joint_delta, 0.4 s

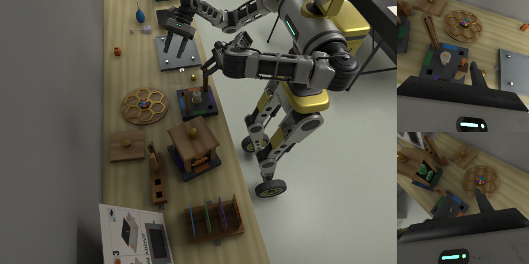R joints 35 27 -14 109 -122 90 -16, 515 -147 257, 46 54 -71, 77 -64 0, 54. L joints 87 -18 -115 97 -138 96 127, 384 -122 154, 77 4 -64, 5 -100 -1, 36. Torso joints 474. Base. Camera 543 707 972, -8 -53 -84, -99 16 -1

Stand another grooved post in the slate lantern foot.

R501500499500500500500500 L571583561579553496459500
